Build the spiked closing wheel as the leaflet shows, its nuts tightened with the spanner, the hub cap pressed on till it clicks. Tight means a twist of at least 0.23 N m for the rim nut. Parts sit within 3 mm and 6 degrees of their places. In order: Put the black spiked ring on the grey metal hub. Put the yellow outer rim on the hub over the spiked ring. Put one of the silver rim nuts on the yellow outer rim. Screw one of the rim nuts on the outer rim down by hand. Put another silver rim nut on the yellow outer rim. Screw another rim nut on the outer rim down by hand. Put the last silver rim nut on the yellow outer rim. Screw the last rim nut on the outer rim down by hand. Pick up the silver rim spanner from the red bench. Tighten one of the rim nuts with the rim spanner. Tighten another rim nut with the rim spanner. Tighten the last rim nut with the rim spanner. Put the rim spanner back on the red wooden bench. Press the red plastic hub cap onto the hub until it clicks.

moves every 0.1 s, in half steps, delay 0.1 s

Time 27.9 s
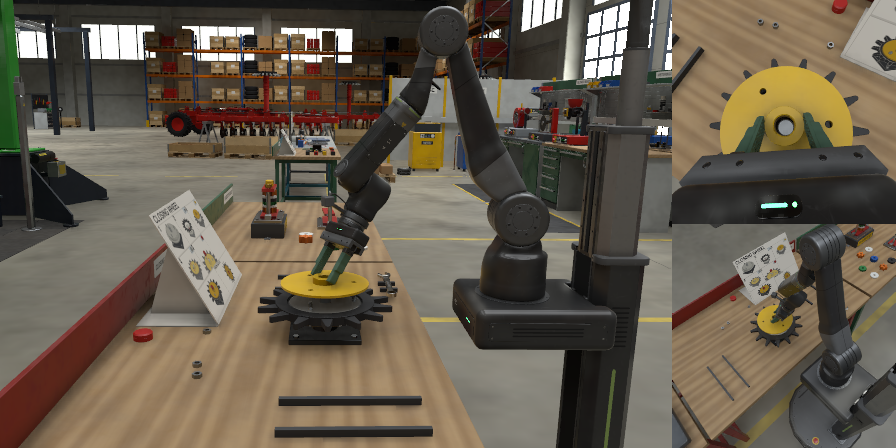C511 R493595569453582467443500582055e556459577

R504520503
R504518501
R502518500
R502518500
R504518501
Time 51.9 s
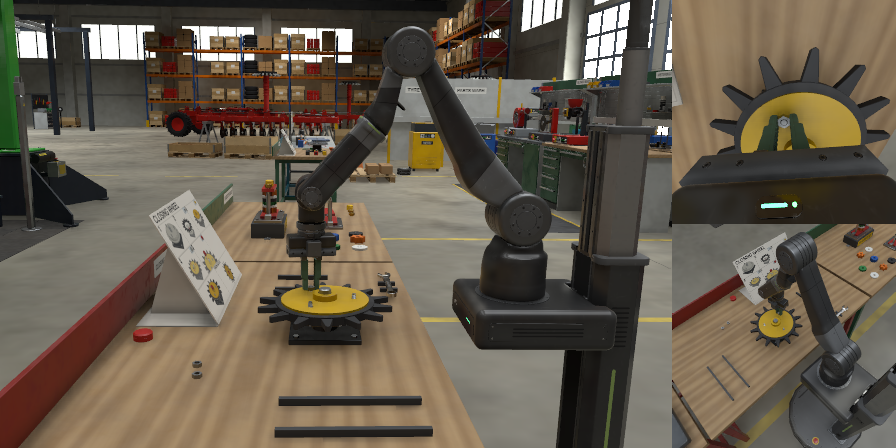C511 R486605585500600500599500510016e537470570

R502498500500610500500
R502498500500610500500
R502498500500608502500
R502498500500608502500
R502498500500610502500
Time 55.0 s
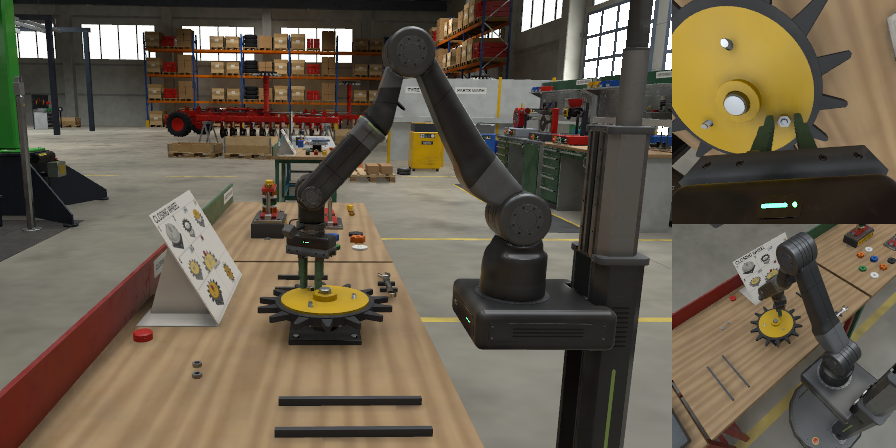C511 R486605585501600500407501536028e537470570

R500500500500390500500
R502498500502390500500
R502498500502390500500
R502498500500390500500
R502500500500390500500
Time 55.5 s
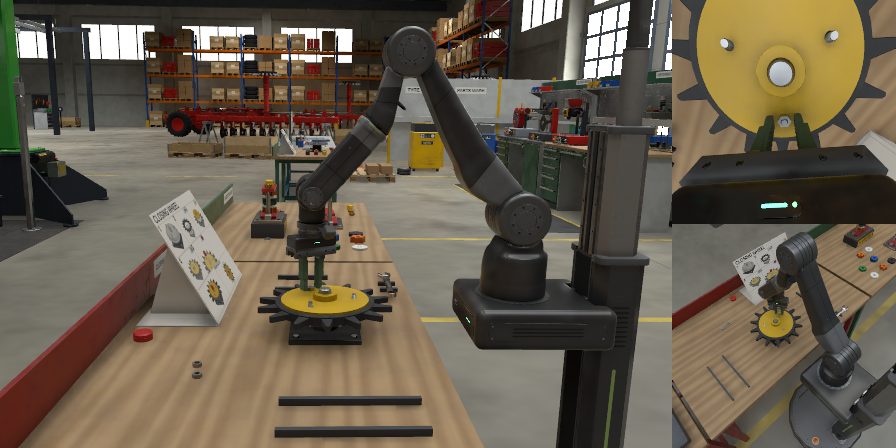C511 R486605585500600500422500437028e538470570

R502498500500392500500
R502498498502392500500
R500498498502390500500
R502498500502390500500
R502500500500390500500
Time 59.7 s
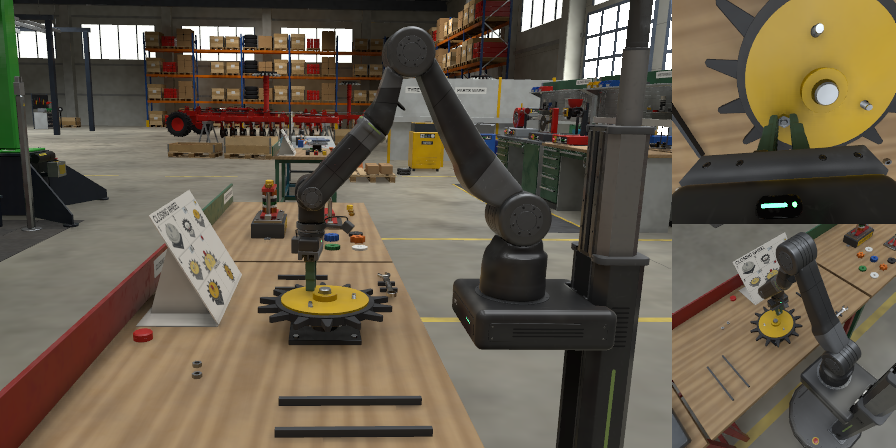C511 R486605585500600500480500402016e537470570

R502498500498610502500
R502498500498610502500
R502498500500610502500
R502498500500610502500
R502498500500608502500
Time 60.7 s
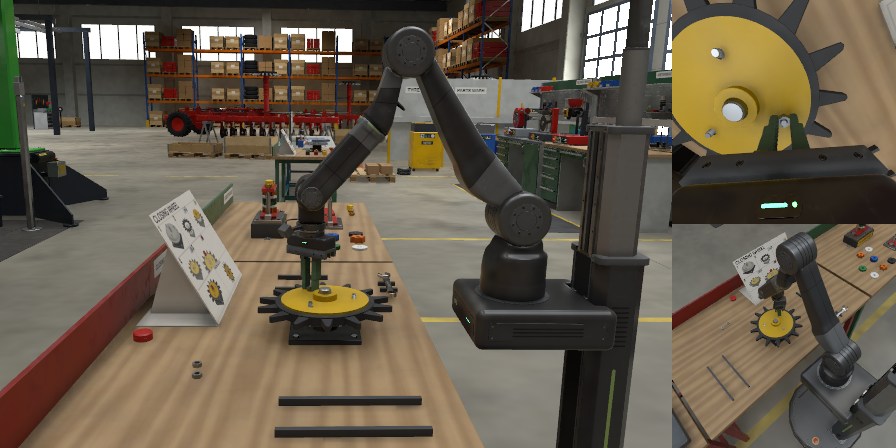C511 R486605585500600500423500564016e537470570

R502498500500534500500
hold
hold
R502498500500502500514
hold
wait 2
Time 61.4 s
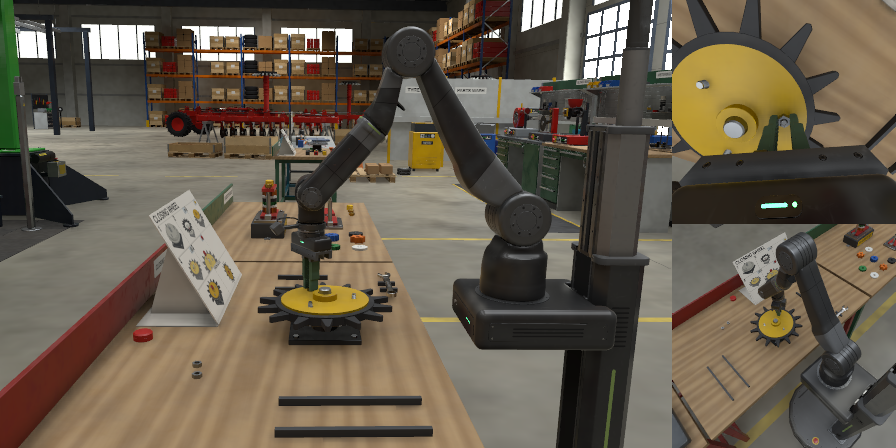C511 R486605585500600500445500583016e537470570

hold
R502498500
R502494500
R500474498500498500500
R497454493500494500506
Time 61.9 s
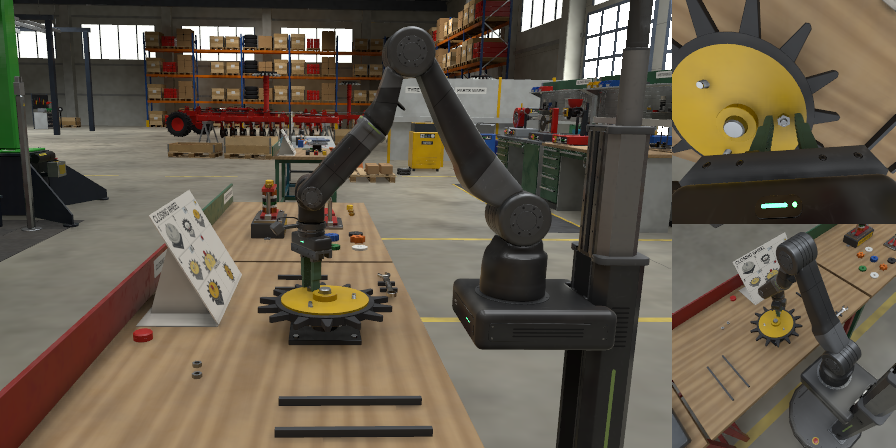C511 R486605585500600500445500584030e538470570

R489454483500482500500
R479468473500468500500
R474486468500464500500
R472496468500462500500
R474498468500462500500
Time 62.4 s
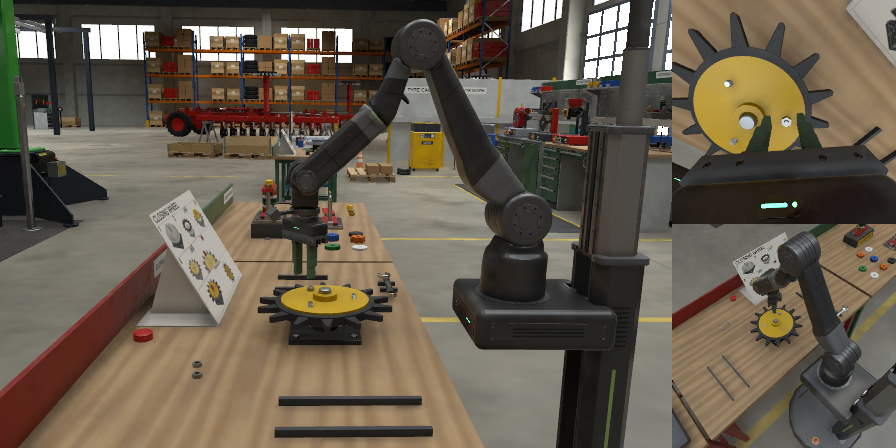C511 R482596579500600500429500571036e542467568

R474498466500462500500
R474498466500462502500
R474500468500462502500
R474498468500462500500
R474498468500462500500
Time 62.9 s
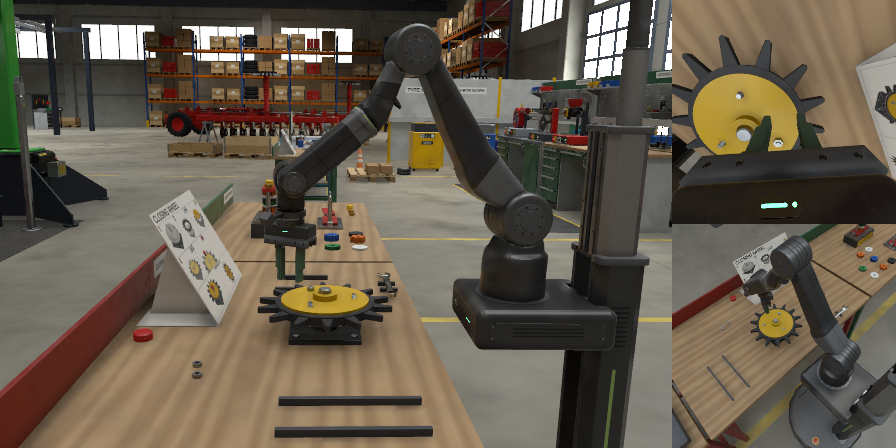C511 R474596570500600500409500540036e538470563

R474498466500462500500
R474500466500464500500
R472498468500464500500
R474498468500462500500
R474498468500462500500
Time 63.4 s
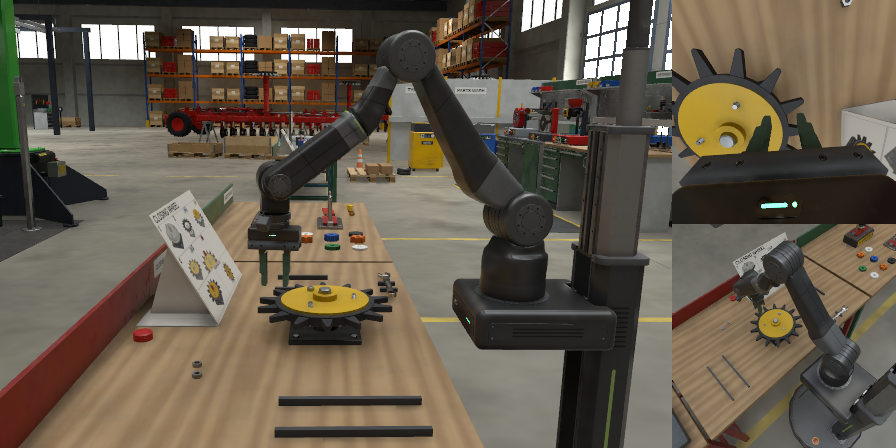C511 R466596561500600500400500506036e534474558

R474498468500462502500
R474500468500462500500
R474500468500462500500
R472498468500462500500
R474498468500462500500
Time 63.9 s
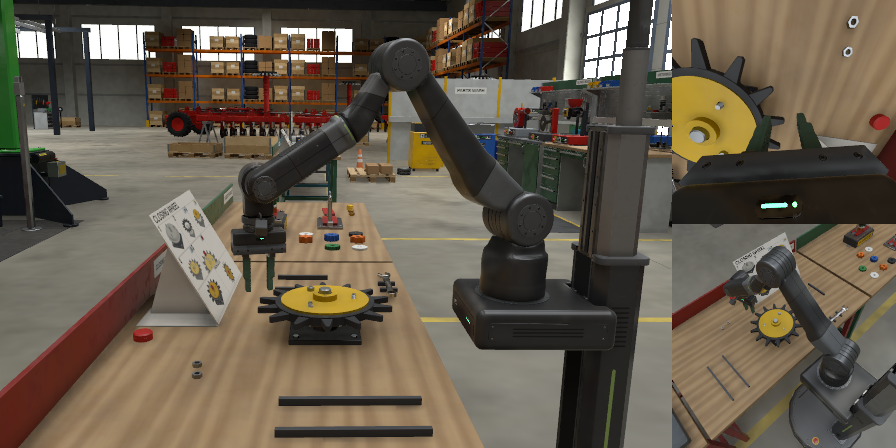C511 R459596552500600501405500469036e530478554

R474498468498464502500
R474498468498464500500
R474498468500462500500
R474498468500462500500
R474498468500462502500
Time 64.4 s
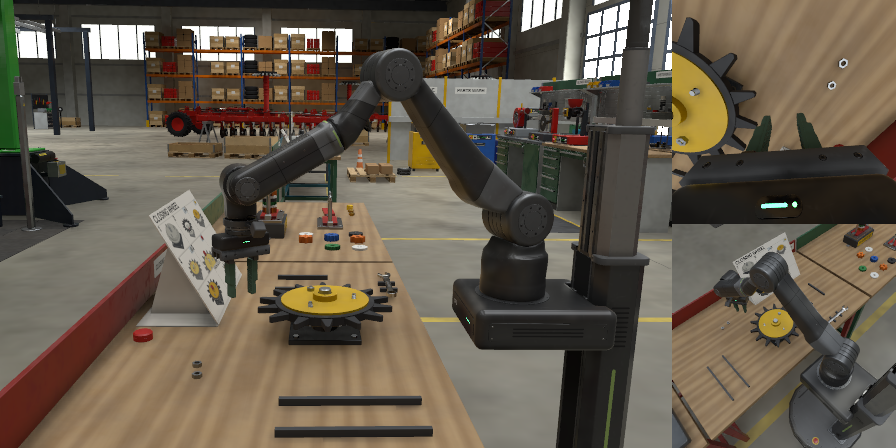C511 R451596543500600500422501437036e526483549

R474498468500462502500
R474500468500462500500
R474498468500462500500
R474498468500464500500
R474498468500464500500
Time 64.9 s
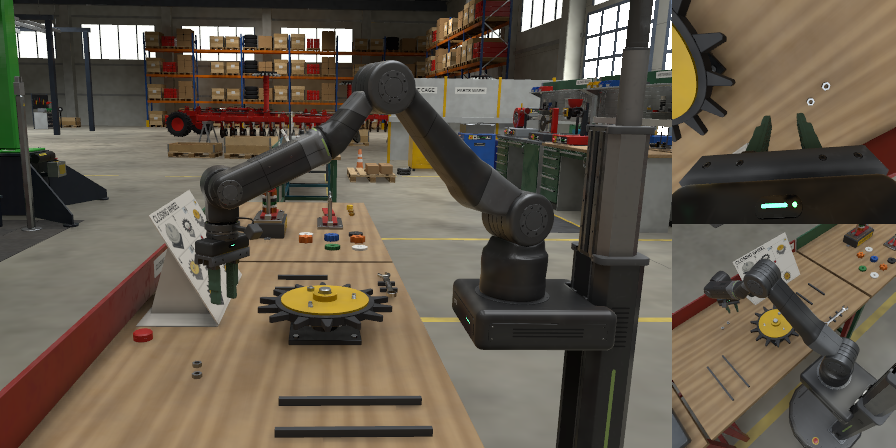C511 R443596534500600500450500414036e522490544

R474502468500462500500
R474508468500462502500
R476534470500464502500
R477560473500466500500
R482582480500476500500
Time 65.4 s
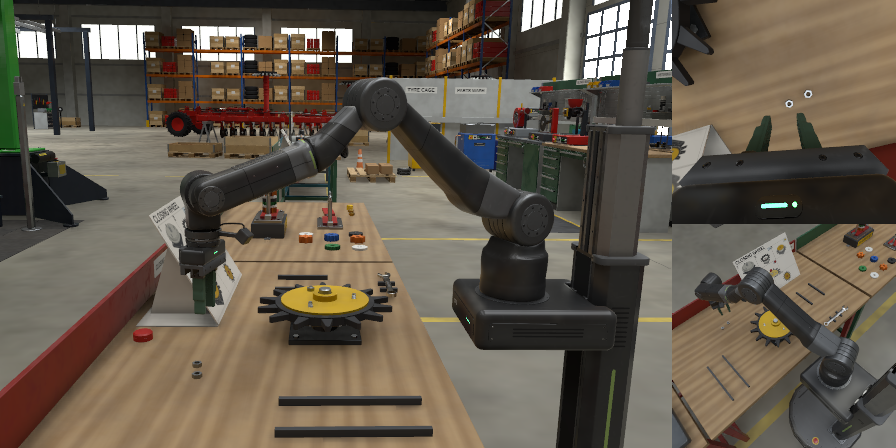C511 R436599524500600500483500401036e517499539

R490588490500486502500
R498572498
R502548500
R502522500
hold
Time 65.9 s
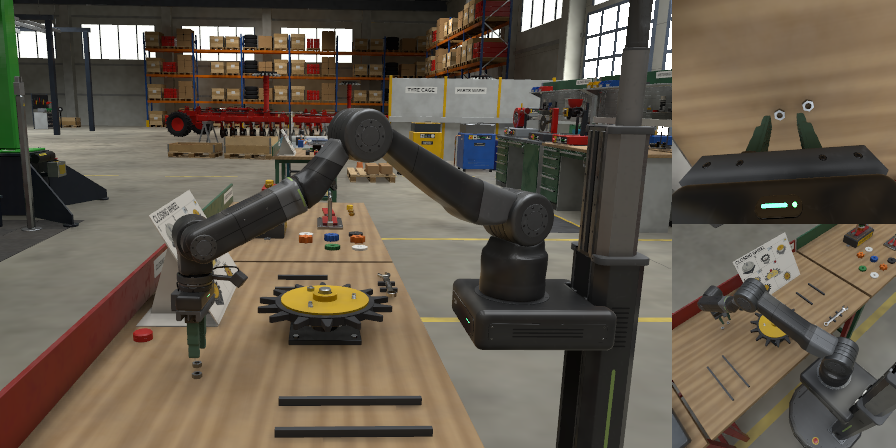C511 R433619521500600500496500400036e511512535

R502496502
hold
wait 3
R501496504
hold
R502498502
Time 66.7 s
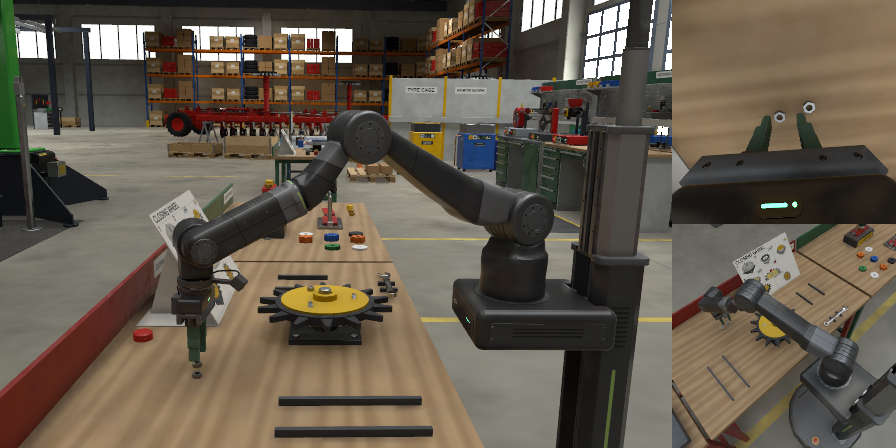C511 R433620521500600500495500400036e511512535

hold
hold
R501510506500502500500
R498522512500504500500
R498526512
R501522506500502500500
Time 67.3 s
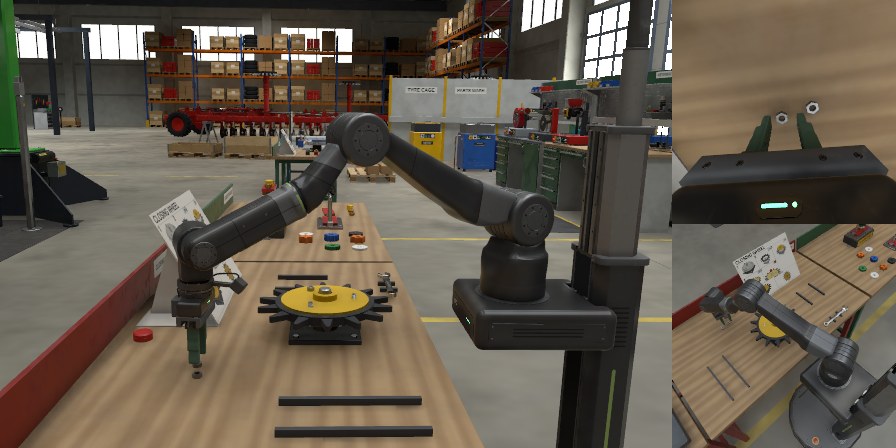C511 R432623523500600500494500400036e510514536

R502512502
hold
hold
R502498500498500500464
hold
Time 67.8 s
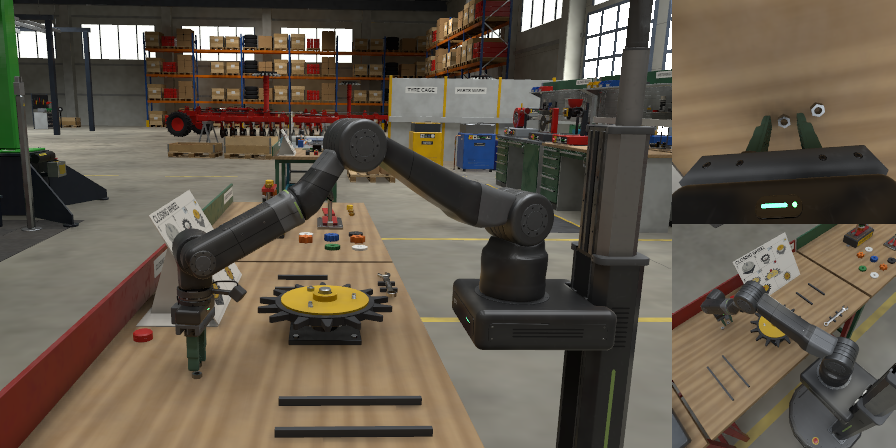C511 R432626523500600500493500400036e509516536

R502498502500500500500
hold
hold
hold
hold
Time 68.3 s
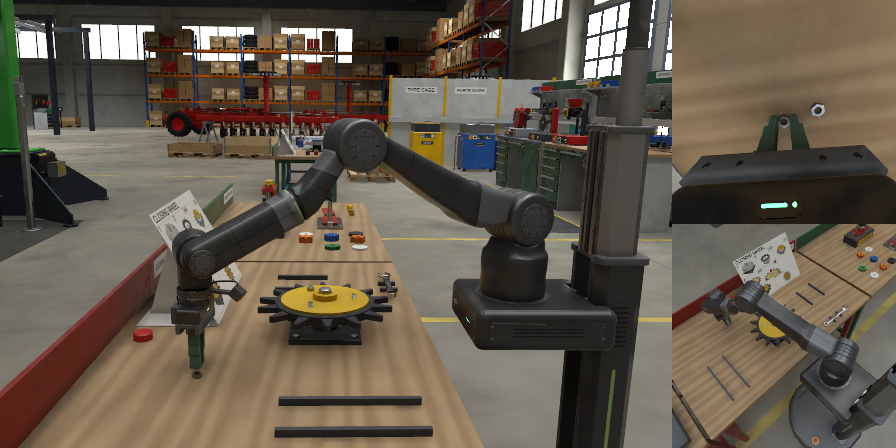C511 R432626523500600500493500400016e509516536

hold
R504474503
R504448503
R505420503500496500500
R509408506500492500500
R516400510500484500500
R525408516500476498500
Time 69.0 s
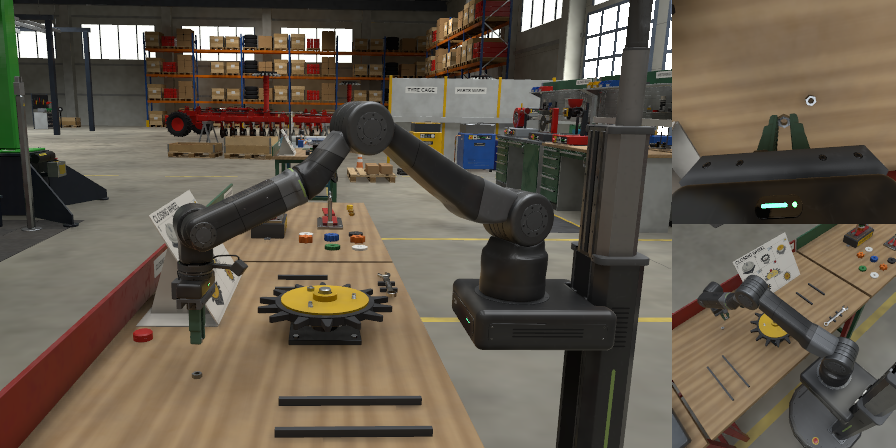C511 R433611524500600500496500400016e513506538

R533432519500470498500
R536458522500466500500
R536478524500464500500
R536490524500464500500
R536498522500464500500
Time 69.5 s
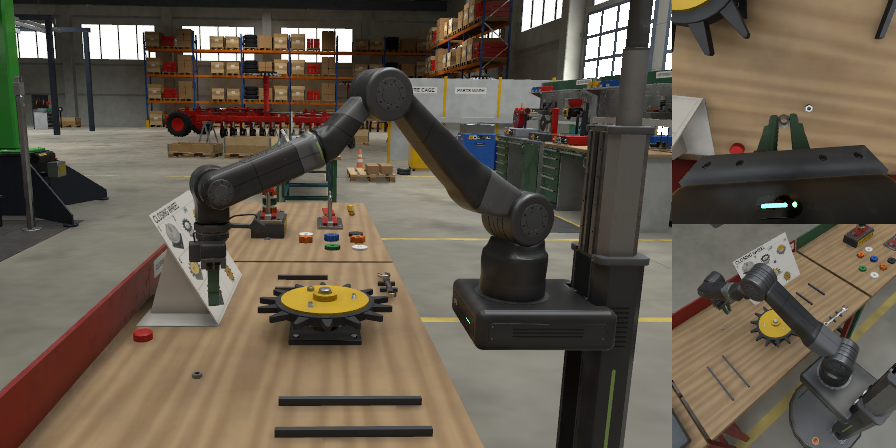C511 R441595529500600500525500403016e522491542

R538498522502464500500
R538498522502464500500
R536498522500464500500
R536498522500464498500
R536498522500464498500
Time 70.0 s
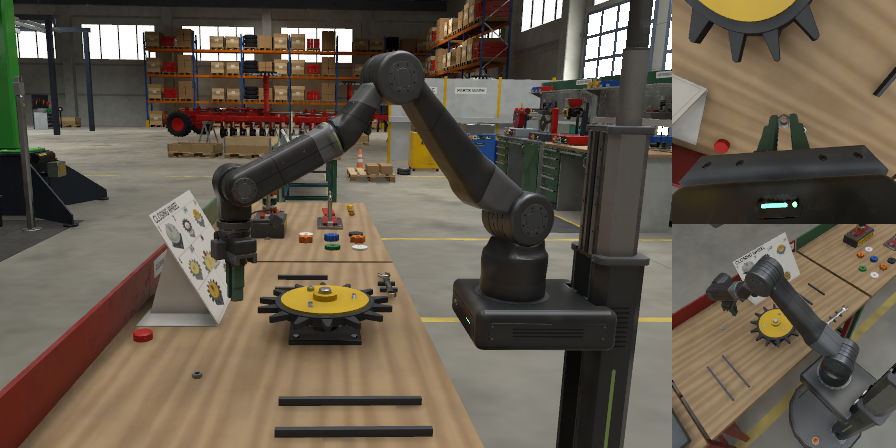C511 R451595534500600500556500417016e527484545

R537498520500464500500
R538498522500464500500
R538498522500464500500
R536500522500464500500
R536500522500466500500
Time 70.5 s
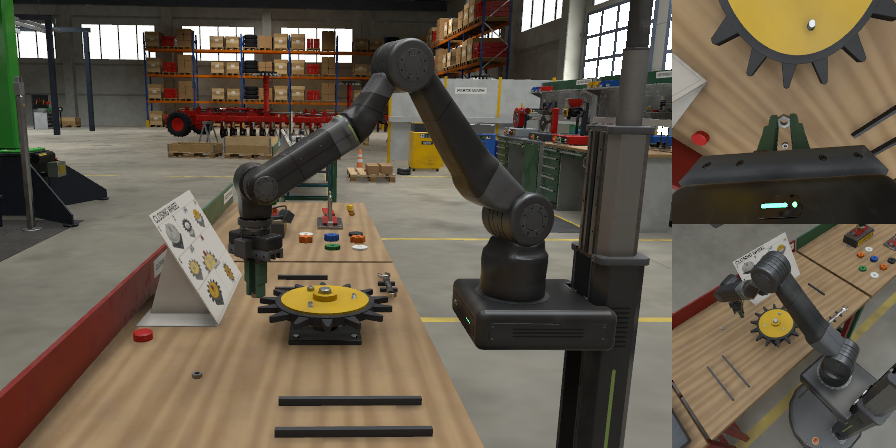C511 R460595540500600500581500442016e533478548

R536498522500466500500
R536496522500464500500
R536498522500464500500
R536498522500464500500
R536500522502464500500
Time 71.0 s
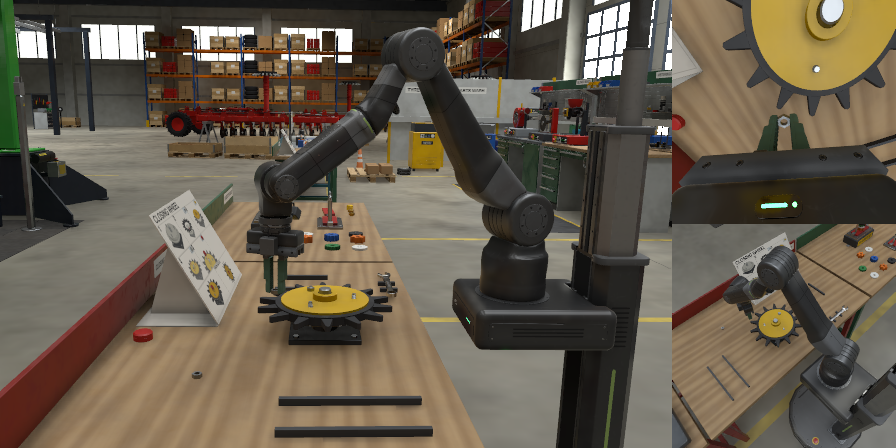C511 R470595546500600500596500472016e538473551

R536498522502464500500
R539498520500464500500
R538498522500464500500
R536500522500464500500
R534498522500466500500
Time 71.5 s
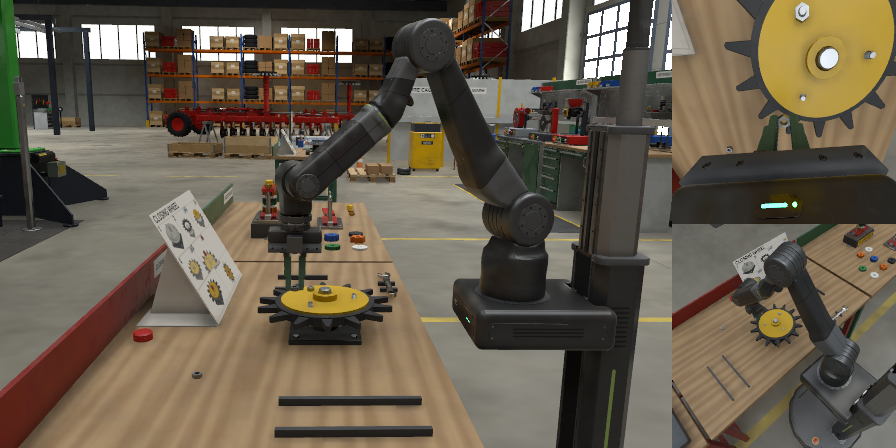C511 R480595552500600500600500507016e543468554

R531500519500470500500
R524506513500478500500
R515510507500486500500
R509506504
hold
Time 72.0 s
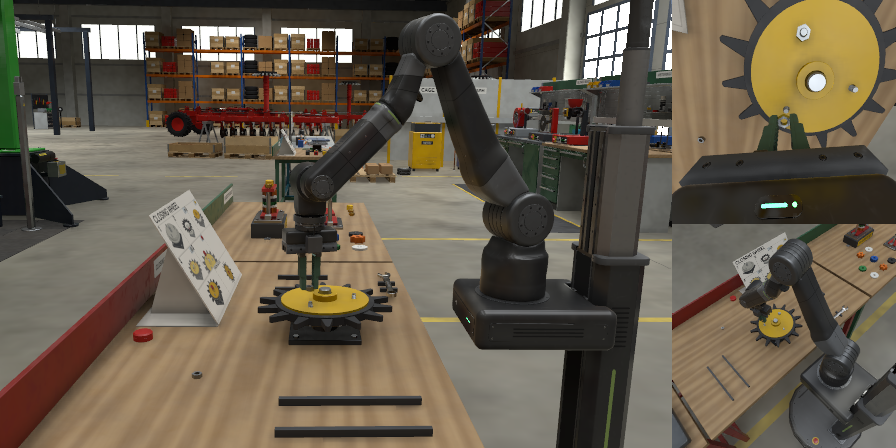C511 R486596556500600500595500531016e546466556

R502498500500500500500
hold
hold
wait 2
R502500500
hold
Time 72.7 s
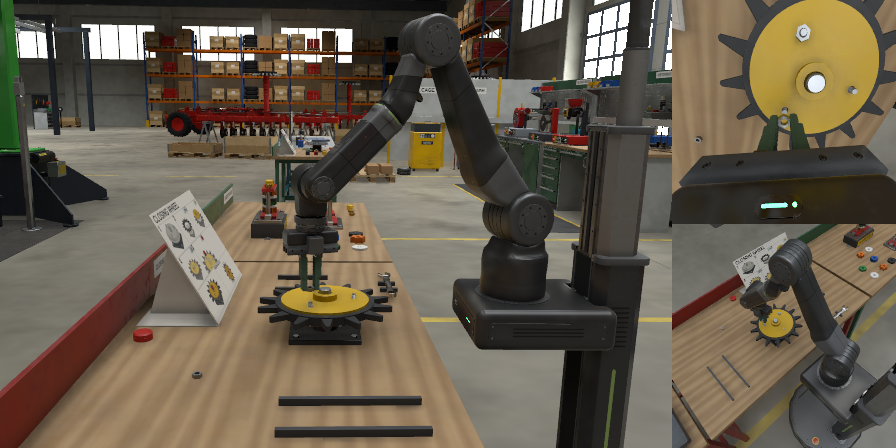C511 R487596556500600500595500532016e546466556

hold
hold
R504516501
R504532501
R502532500
R502522500
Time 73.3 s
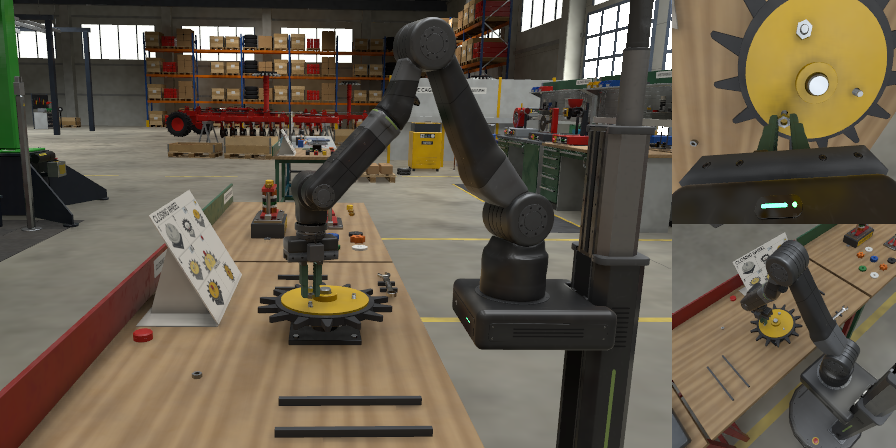C511 R487601556500600500595500532016e543468555

R504516501
R504514501
R502510500
hold
hold
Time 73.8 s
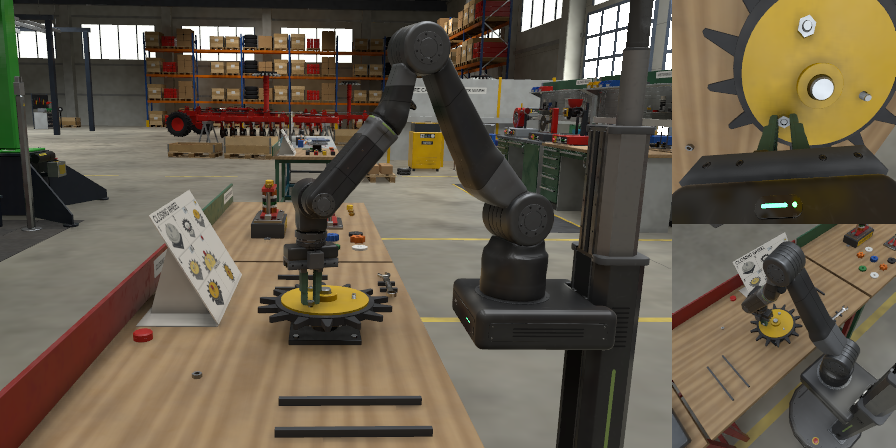C511 R487604556500600500595500532016e540470555

R502504498500544500500
R502504498500590500500
R502504498500606500500
R502504498498606500500
R502504498498606500500
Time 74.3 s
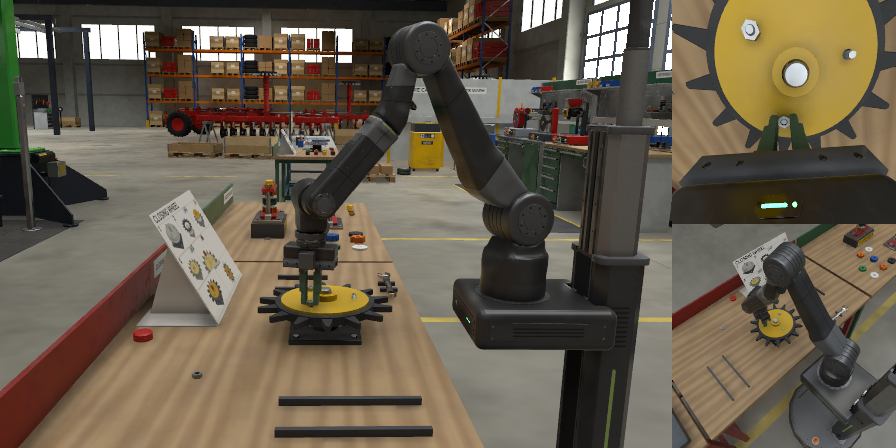C511 R487605556500600500595500470016e540470555

R502504498498608500500
R502504498498608500500
R502504498498608500500
R502504498498608502500
R502504498498606502500
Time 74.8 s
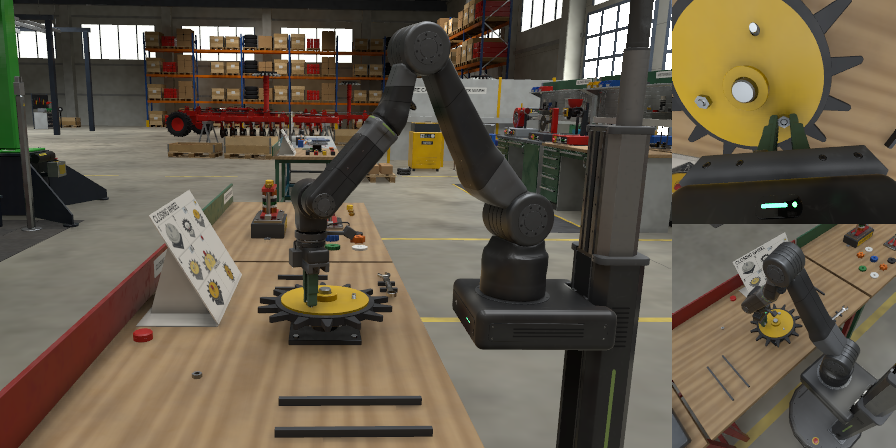C511 R487605556500600500525500403016e540470554

R502504498498606500500
R502504498498608500500
R502504498498608500500
R502504498498608500500
R502504498498608502500
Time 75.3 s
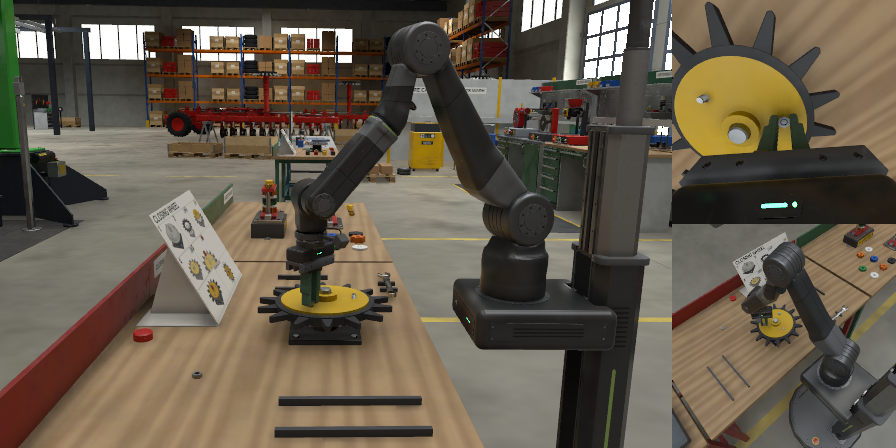C511 R487605556500600501431501427016e540470554

R502504498498608502500
R502504498498606500500
R502504498498606500500
R502502498498608502500
R502502498498604502500
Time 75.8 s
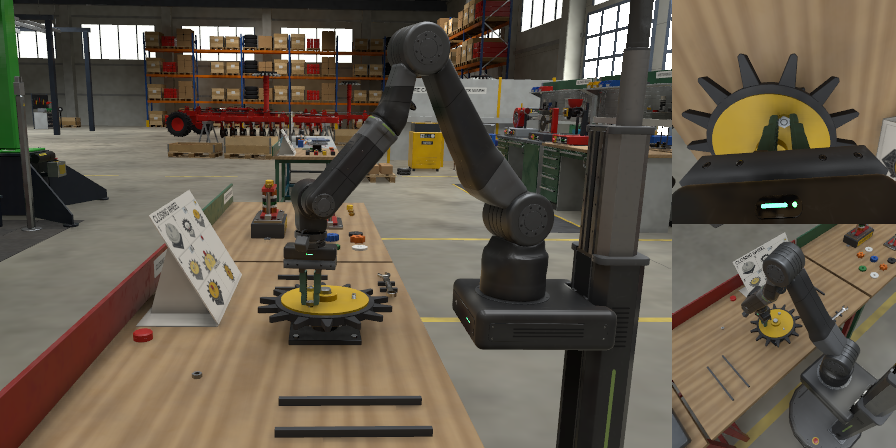C511 R487605556500600500402500519016e540470554

R502502498498586502500
R502502498500562500512
R502502498500534500500
hold
hold
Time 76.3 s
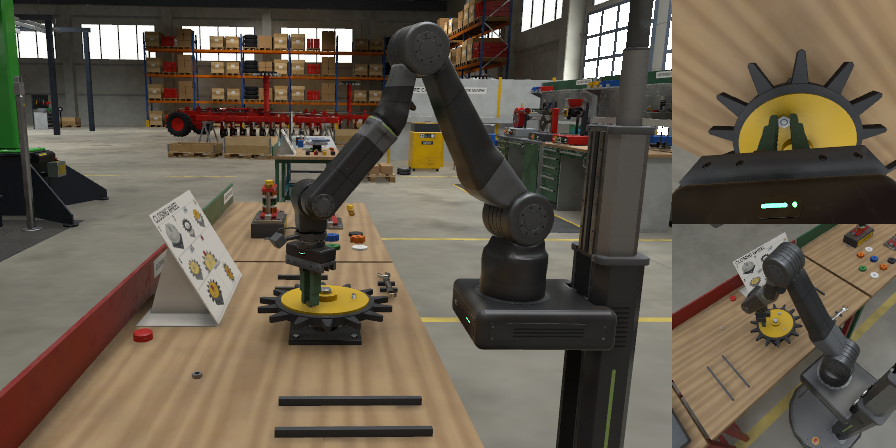C511 R487605556500600501429500570016e540470554

hold
hold
R504498503500492502500
R502498502500454500500
R502498500500412500500
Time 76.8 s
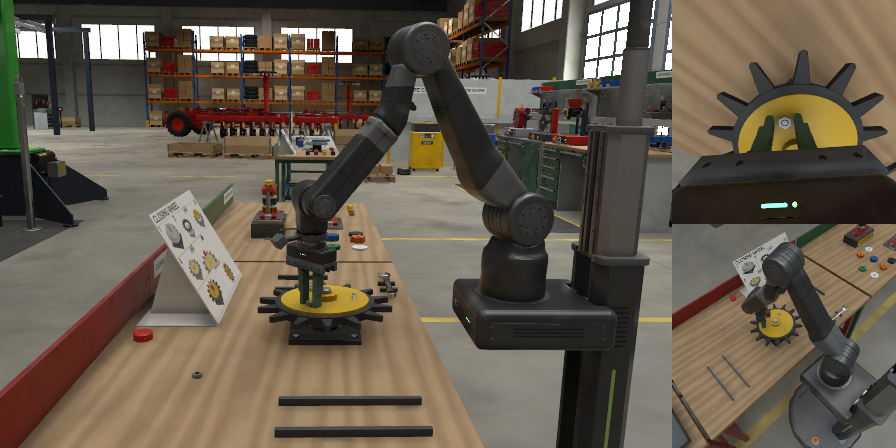C511 R487605556500600500424500565028e540470554

R502500500500394500500
R502498500500392500500
R502498500500390500500
R502498500500390500500
R502500500500390500500
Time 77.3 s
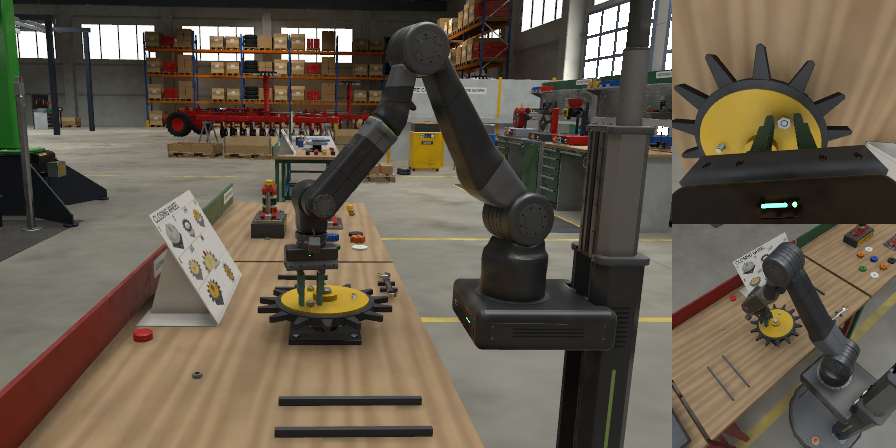C511 R487605556500600500404500471028e540470554

R502500500500390500500
R502500502502392500500
R502498502502392500500
R502498500500390500500
R502498500500390500500
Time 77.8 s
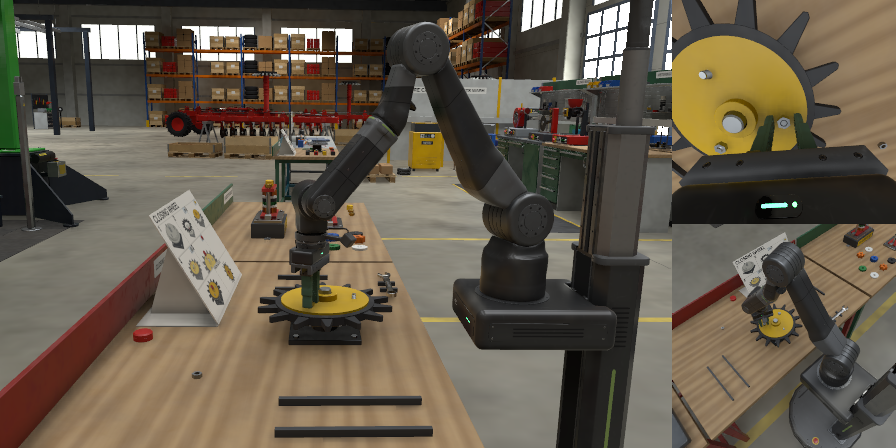C511 R487605556500600500477500403028e540470554

R502498500500390500500
R502498500502390500500
R502500500502390500500
R502500500500390500500
R502498500500392500500
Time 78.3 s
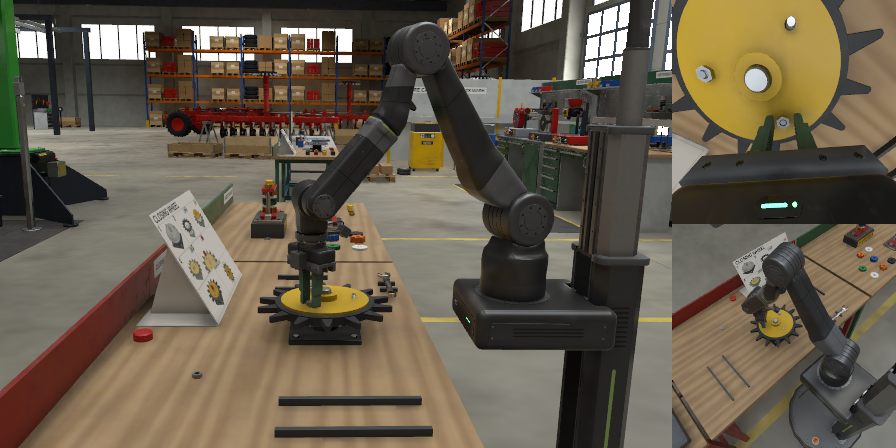C511 R487605556500600500573500431028e540470554

R502498500500392500500
R502498500502390500500
R502500502502390500500
R502500500500390500500
R502498500500390500500
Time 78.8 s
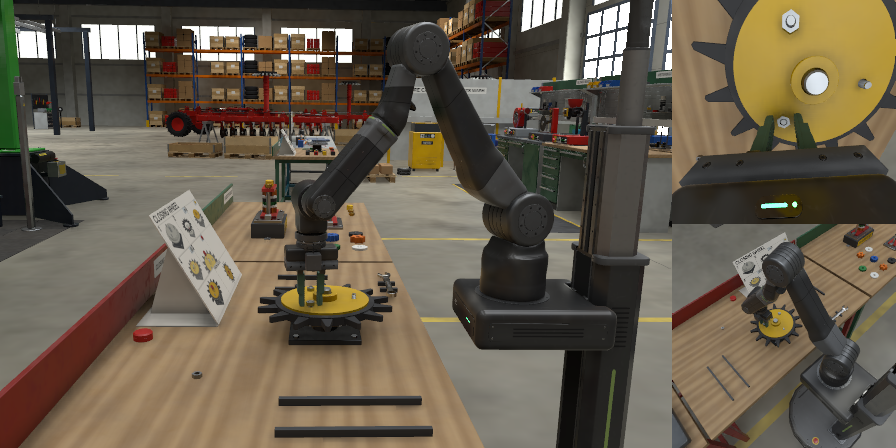C511 R487605556500600500596500528028e540470554

R502498500500390500500
R502498500500394500500
R502500502500412500500
R502500502500434502500
R502498500500464502500
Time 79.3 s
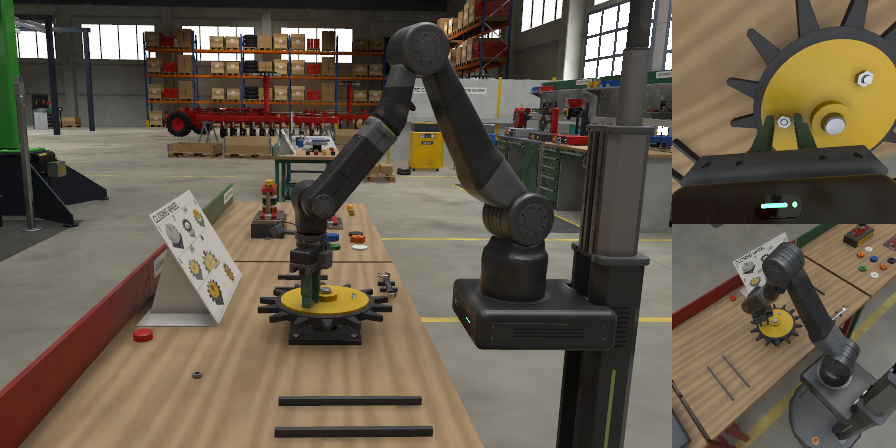C511 R487605556500600500535500594028e540470554

R502498500500488500500
hold
R502498500500500500472
R502498500
hold
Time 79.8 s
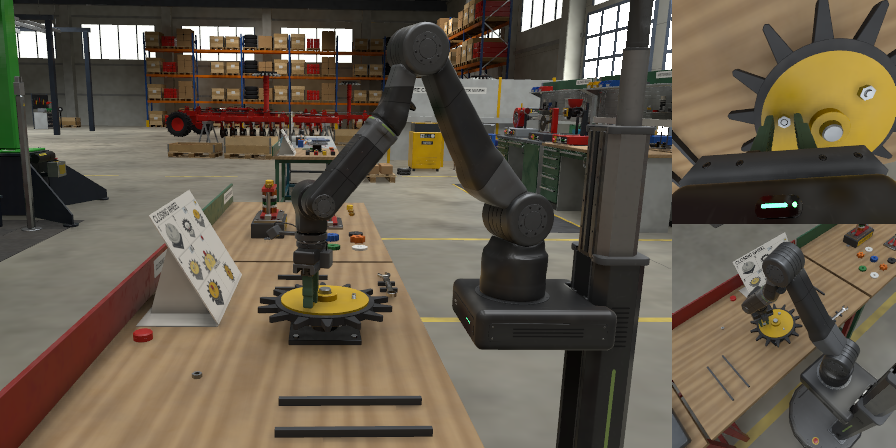C511 R487605556500600500525500597028e540470554

hold
hold
hold
R502498500500508500500
R502498500500548500500
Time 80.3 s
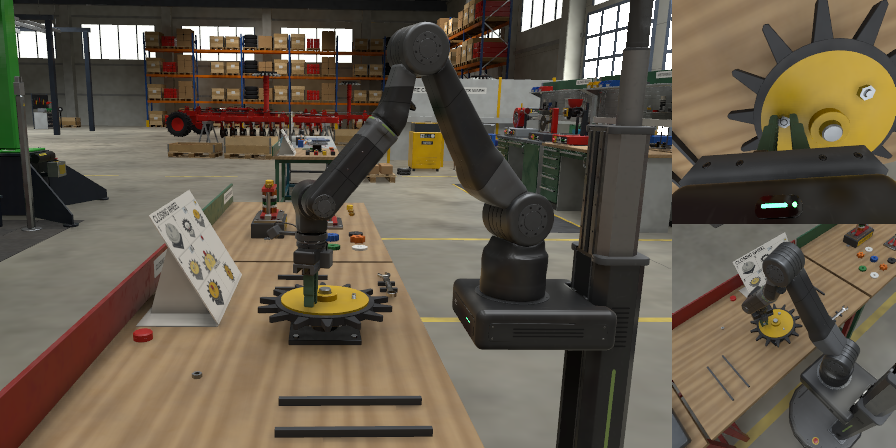C511 R487605556500600500526500597016e540470554

R502498500500588500500
R502498500500606500500
R502498500498610500500
R502498500498610502500
R502498500500608502500
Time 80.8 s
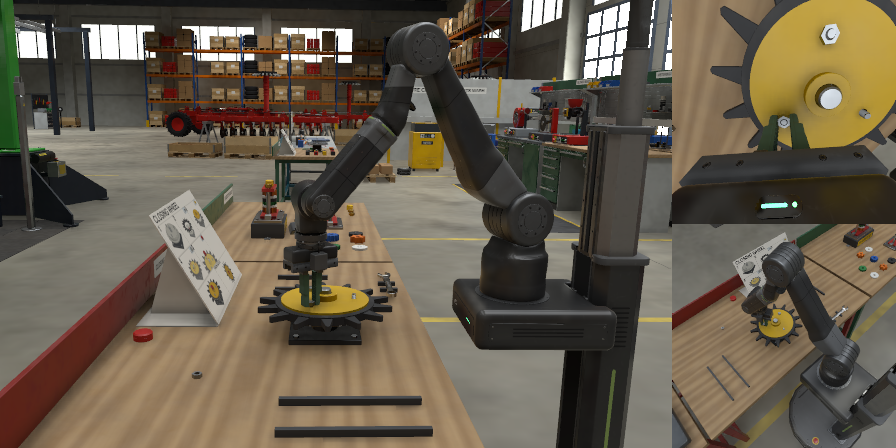C511 R487605556500600500590500543016e540470554

R502498500500608500500
R502498500498610500500
R502498500498610502500
R504498501500610502500
R504498501498610500500
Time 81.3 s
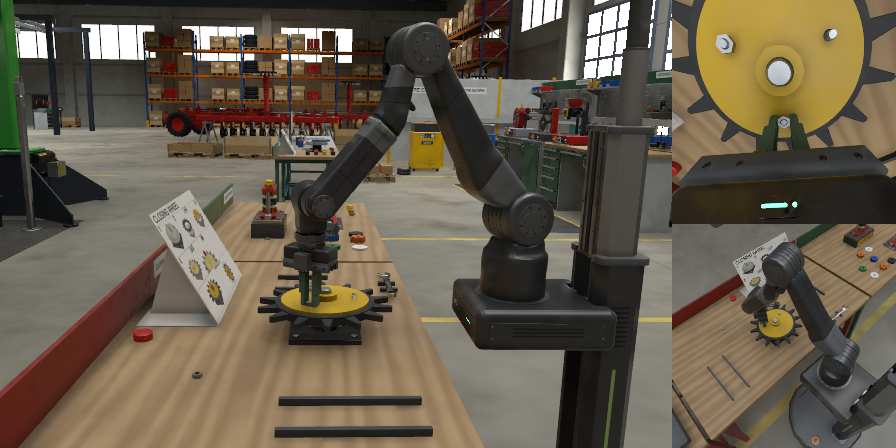C511 R487605556500600500583500444016e540470554

R504498501498610500500
R504498501500610500500
R504498501498610500500
R504498499498610500500
R504498499498610500500
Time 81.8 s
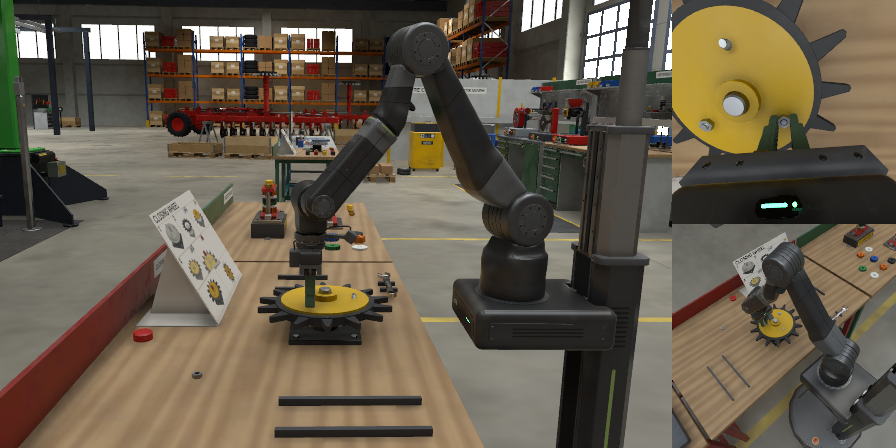C511 R487605556500600500493500400016e540470554

R504498499498608500500
R504498499498608500500
R504498499498610502500
R504496499498610502500
R504496499498610500500
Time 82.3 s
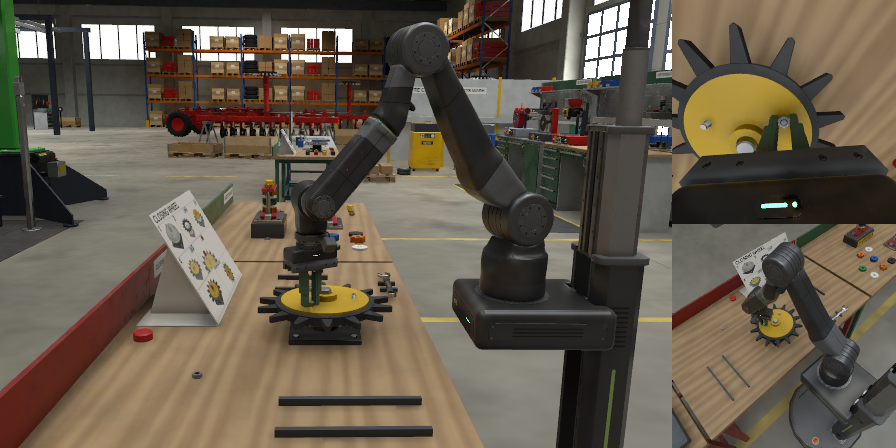C511 R487605556500600501411500455016e540470554

R502496498498610500500
R502496498498610502500
R502496498498606502500
R502496498498588502500
R502496498500566502512
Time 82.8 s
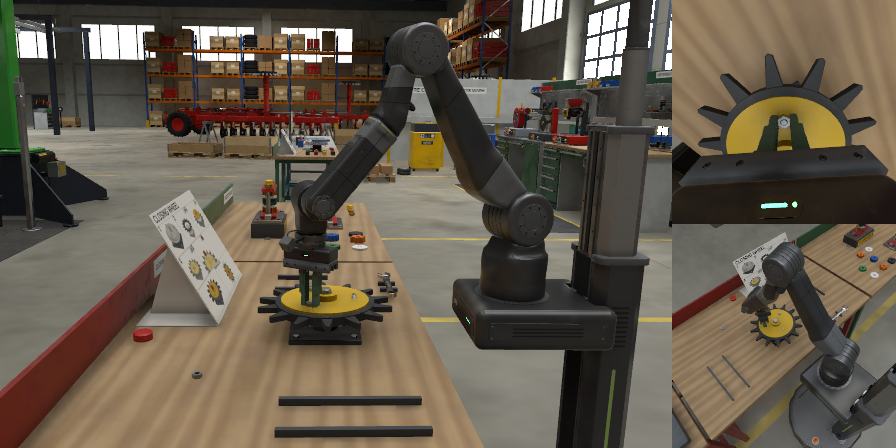C511 R487606556500600500414500552016e540470554

R502496498500538500500
hold
hold
hold
hold
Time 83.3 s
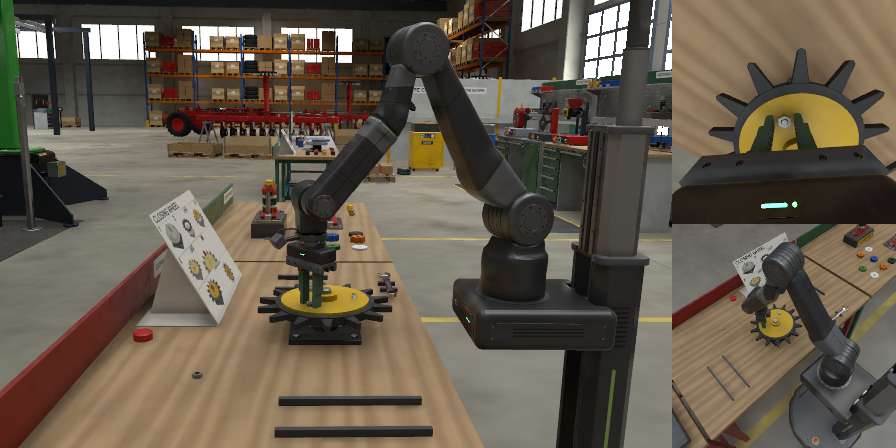C511 R487605556500600501429500571028e540470554

hold
hold
R502500500500454502500
R502498500500408500500
R502498500500392500500
R502498500500390500500
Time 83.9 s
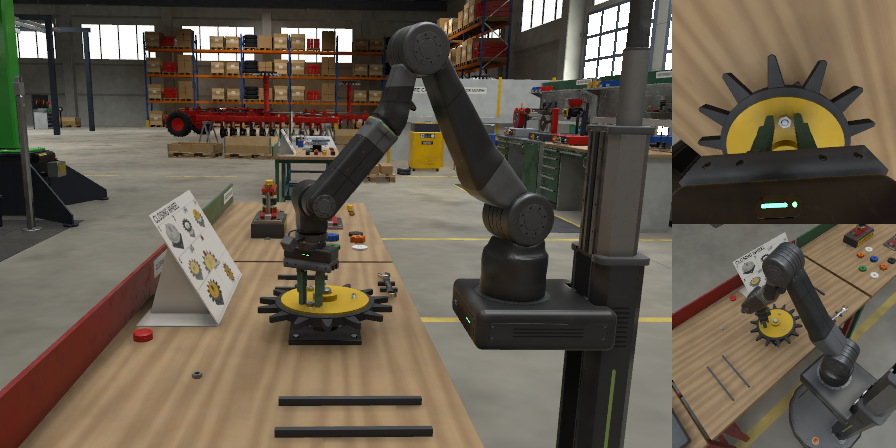C511 R487605556500600500406500533028e540470554

R502498500500390500500
R502500500500390500500
R502500500500390500500
R502498502502390500500
R502498502502390500500
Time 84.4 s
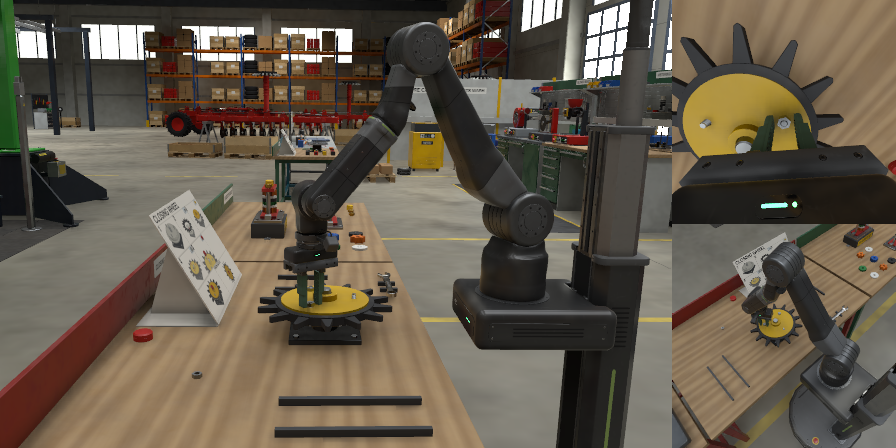C511 R487605556500600500424500435028e540470554

R502498500500390500500
R502498500500392500500
R502498500500392500500
R502500500502390500500
R502500500502390500500
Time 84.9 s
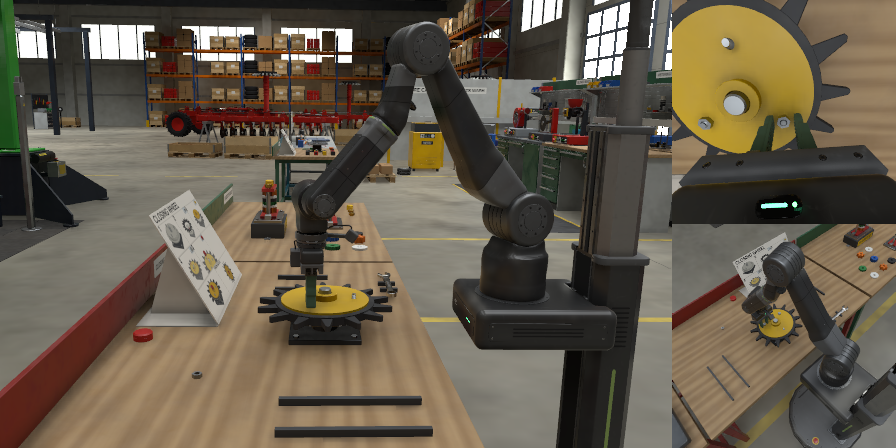C511 R487605556500600500518500402028e540470555

R502498500500390500500
R502498500500390500500
R502498500502390500500
R502498500502390500500
R502498500500392500500
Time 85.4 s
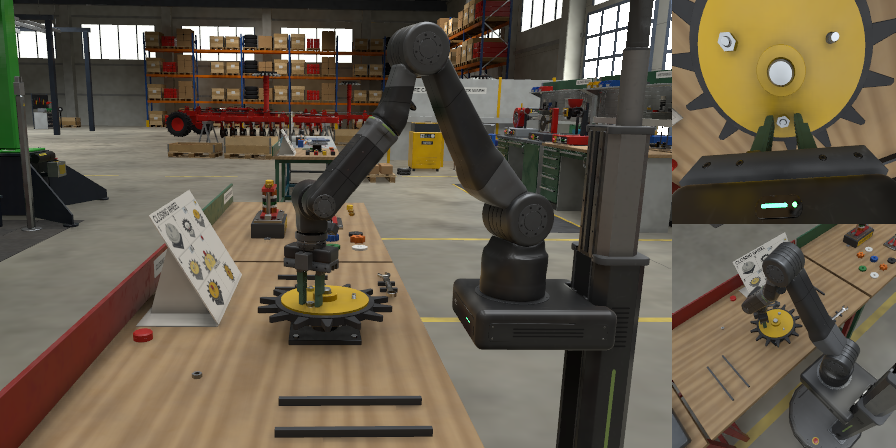C511 R487605556500600500594500466028e540470554

R502500502500392500500
R502500502500390500500
R502498500500390500500
R502498500502390500500
R502498500502394500500
